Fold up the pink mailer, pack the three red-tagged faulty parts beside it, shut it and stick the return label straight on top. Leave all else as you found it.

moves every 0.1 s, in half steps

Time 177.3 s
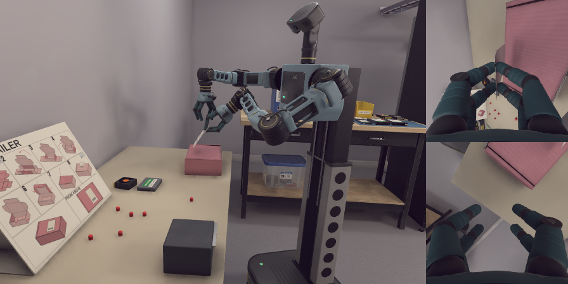C515 R493570627500600500418500443046t518469631i519531631m481531631r481469631e543522684 L497574577426567501567574498000t519504630i519493630m481494630r481506629e558558505

L504504511
hold
hold
hold
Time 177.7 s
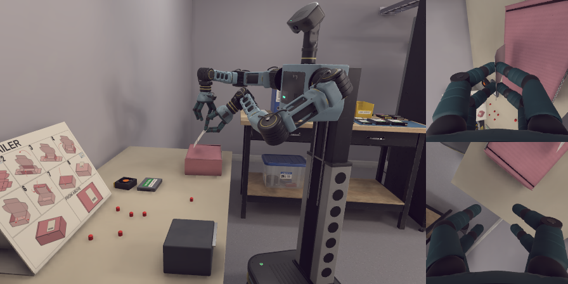C515 R493570626500600500418500443046t518469631i519531631m481531631r481469631e543522684 L497574578426567502567574499000t519504630i519493630m481494630r481506629e558558506

L502520500498504500500
L502538500496506501500
L512554498494506501500
L524556496
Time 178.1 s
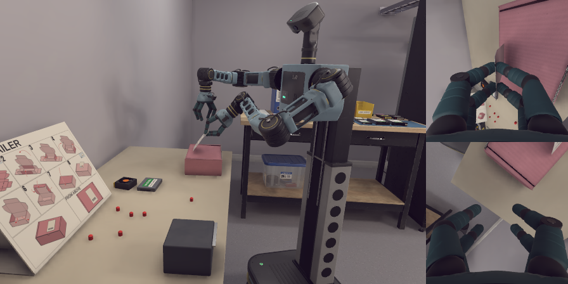C515 R493570627500600500418500443046t518469631i519531631m481531631r481469631e543522684 L498580578426567502567574495000t519504630i519493630m481494630r481506629e559559505

L534556496
L538556497
L538556499499500496500
L532556498501500494500t500494498i500513494m500512494r500491496
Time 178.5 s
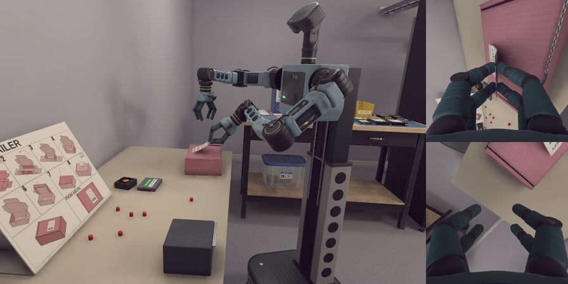C515 R493570627500600500418500443046t518469631i519531631m481531631r481469631e543522684 L503589578426568502568574495000t519504630i519493630m481494630r481506629e562563504

L522548498501500482500t500498499i500504498m500504498r500497499e508510501
L512538498501498471500t500501500i500499500m500499500r500501500e498500509
L504522497501498459500t500503500i500497500m500497500r500503500
L498510498501496453500t500501500i500500499m500500499r500501500
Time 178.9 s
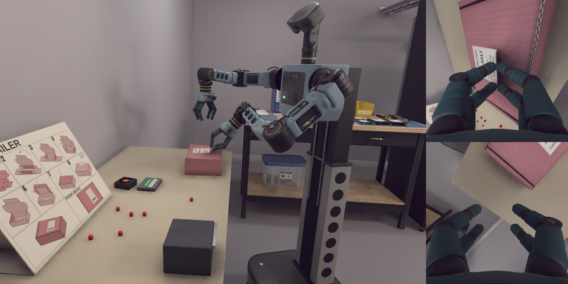C515 R493570627500600500418500443046t518469631i519531631m481531631r481469631e543522684 L505595578437578501578563495000t519506631i519491631m481492630r481507630e563564505

L494502499501496451500t500502500i500498500m500498500r500502500
L492498499501496449500t500507500i500494500m500494500r500506500
L491498498501498449500t500512500m500492500r500511500
L491498498501498449500m500494500r500511501
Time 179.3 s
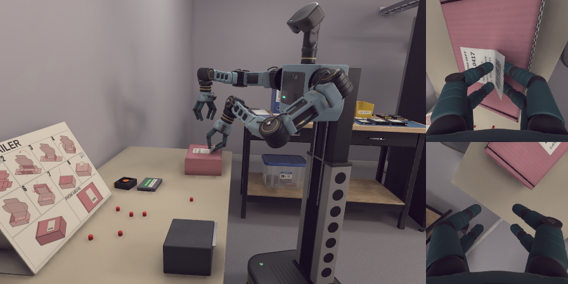C515 R493570627500600500418500443046t518469631i519531631m481531631r481469631e543522684 L504596578461592501592539497012t519515631i519486631m481487630r481515630e560562510

L489500498501498449500t499511500i500495501m500494501r500513501
L490504500501498449500t499510500i500494501m500493501r500513501
L490506500501500449500t499509500r500511501
L490508500501500449500t500509499i500493500m500493500r500512500
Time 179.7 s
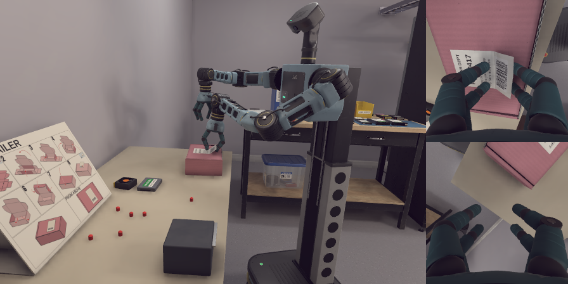C515 R493570626500600500418500443046t518469631i519531631m481531631r481469631e543522684 L502597578484599501599516498028t518525631i519481631m481481631r481526631e557557518

L494508499500500453500e471446552
L496506499500500457500t500507499i500493499m500493500r500509499e472442548
L502502498501500471500t500504500
L508500497t500506500i500492500m500493500r500508499
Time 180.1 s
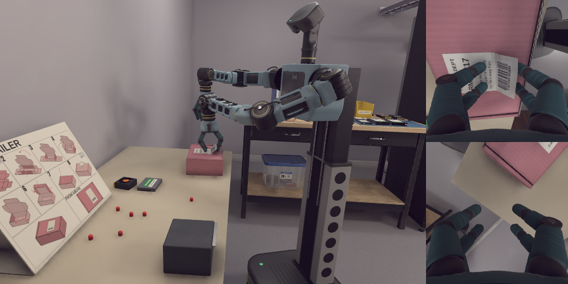C515 R493570627500600500418500443046t518469631i519531631m481531631r481469631e543521684 L502598578509600501600491498040t518532630i519476630m481477630r481534630e552549525

L514502497t500505501i500492501m500491501r500507500
L516502497500500500500t500508501i500488501m500486501r500502501
L514504497t500501501i500488501m500486501r500496501
L509502496498500502500t500496500i500494500m500492500
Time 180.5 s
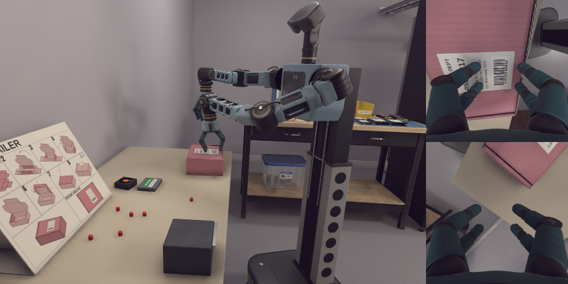C515 R493570626500600500418500443046t518469631i519531631m481531631r481469631e543521684 L504597578511599501599490498054t518538631i519468631m481469631r481538631e553550524

L502484498499500504500t500495500i500499500m500498500r500495500e494492489
L493468497499500506500t500499500i500504500m500504500e485476486
L477468498500500510500t500496500i500511499m500512499r500491499e484470493
L463480499501500516500t500493499i500514498m500515498r500489499e488472500
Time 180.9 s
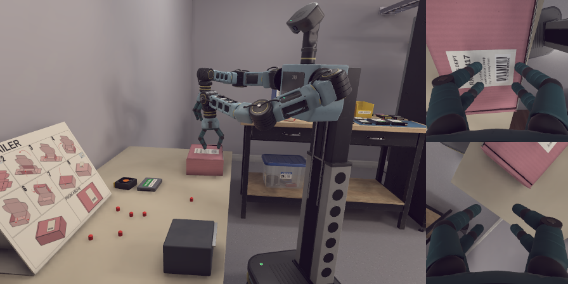C515 R493570627500600500418500443046t518469631i519531631m481531631r481469631e543522684 L502594578508600500600492498048t518534631i519470631m481470631r481533631e551548523

L455498498501500518500t500496500i500503500m500503500r500496500
L455510498501500518500t500489501i500503501m500503501r500492501
L467524498501500514500t500489501i500502501m500502501r500496501
L482534499t500505500i500490500m500490500r500508500
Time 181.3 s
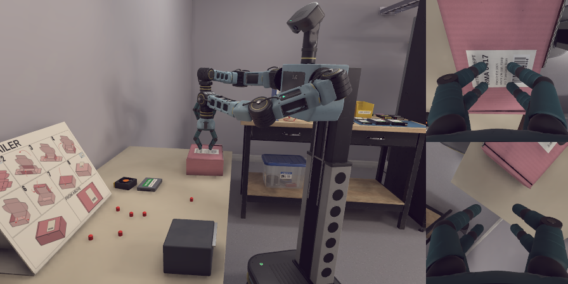C515 R493570627500600500418500443046t518469631i519531631m481531631r481469631e543521684 L495595578499600501600501498030t518522631i519477631m481477631r481524631e550545524

L494528499t500523499i500477500m500477500r500522500
Lt500529499i500473500m500472500r500527500
L504506497t500521500i500480500
Lt500512500r500518499
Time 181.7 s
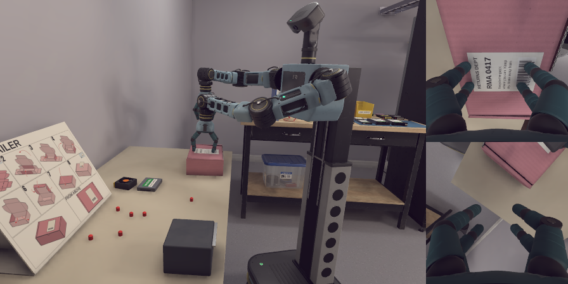C515 R493570627500600500418500443046t518469631i519531631m481531631r481469631e543521684 L494598578497600501600503498083t518550631i519451631m481451631r481544631e551546525

Lt500504500r500516499
Lt500501500r500513498
Lt500499500r500509499
Lr500499500
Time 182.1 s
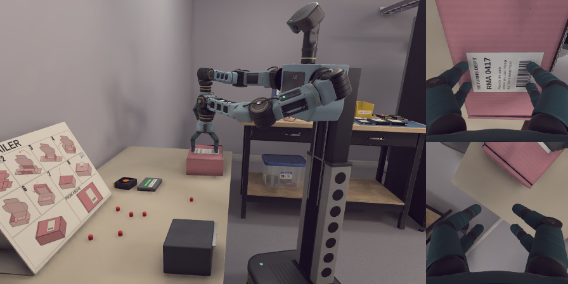C515 R493570627500600500418500443046t518469631i519531631m481531631r481469631e543522684 L494599578498600501600502498087t518552631i519449631m481449631r481558630e551546524

Lr500495501
L504496497r500494501
L503462495t501499500i500499500
L506428487500502502500t500495500i500503500m500504500r500494500
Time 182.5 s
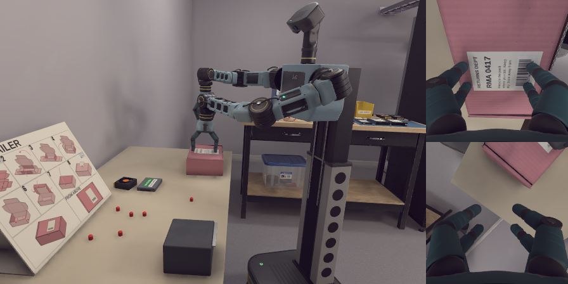C515 R493570627500600500418500443046t518469631i519531631m481531631r481469631e543522684 L494598578497600501600503498087t518552631i519449631m481449631r481553631e551546524

L512420457502508510500i500504500
L524436420503516516500t500498500i500503500r500497500
L533460390504520522500t500494501i500509501m500510501r500491501
L538474373504524524500t500495500i500505500m500506500r500494500e536530351
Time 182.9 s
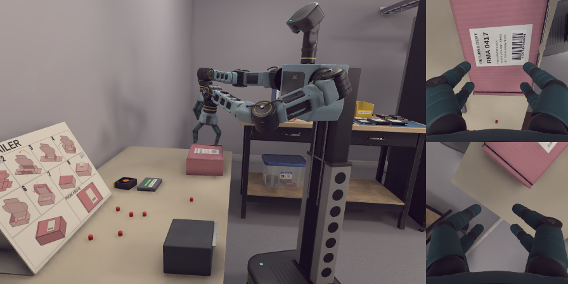C515 R493570627500600500418500443046t518469631i519531631m481531631r481469631e543521684 L497587567489599503599512490075t519545632i519455632m481456631r481546631e551548511

L539480369504524524500m500505500r500495500
L538482367504526524500t500492500i500508500m500505500r500491500
L539482369504526522500t500495500i500504500m500505500r500495500
L537482367502526524500t500491500i500509500m500510500r500490500
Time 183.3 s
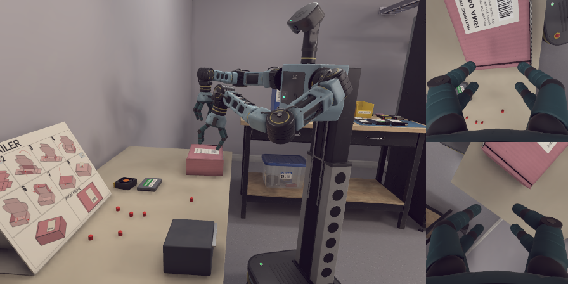C515 R493570627500600500418500443046t518469631i519531631m481531631r481469631e543521684 L501584547476597509594525478061t518538631i519461632m481461631r481539631e560551488

L537482367502526524500t500495500i500504500m500505500r500495500
L536484373502524522500t500495500i500504500m500505500r500495500
L527488405503518516500t500497500i500505500m500503500r500496500
Lt500497499i500505499m500505499r500495499
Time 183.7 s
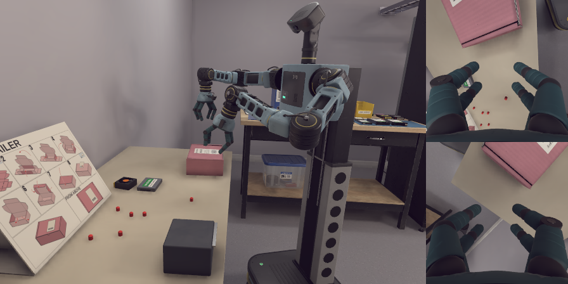C515 R493570626500600500418500443046t518469631i519531631m481531631r481469631e543521684 L506581529466593514587536467050t518532631i519466632m481467631r481533631e574551469

Lt500493498i500511498m500511498r500489498
Lt500499500i500502500m500501500r500499500
L502500500
Lt500503501
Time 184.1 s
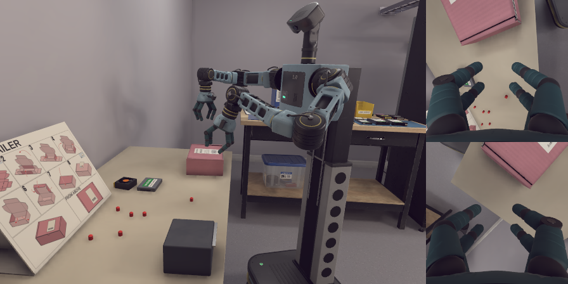C515 R493570627500600500418500443046t518469631i519531631m481531631r481469631e543522684 L506581528466593514587537466044t518530631i519470631m481470631r481530631e577550467

Li500498500
hold
hold
hold
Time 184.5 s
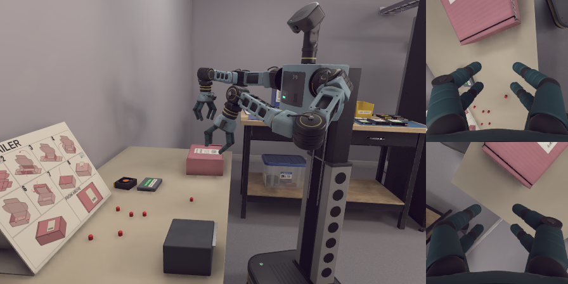C515 R493570626500600500418500443046t518469631i519531631m481531631r481469631e543521684 L506581528466593514587537467046t518531631i519469631m481469631r481531631e577550467

hold
hold
hold
hold
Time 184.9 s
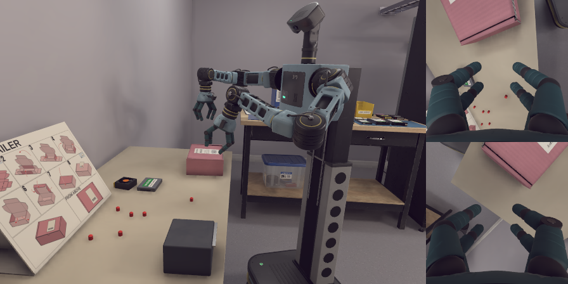C515 R493570626500600500418500443046t518469631i519531631m481531631r481469631e543521684 L506581528466593514587537467046t518531631i519469631m481469631r481531631e577550467

done
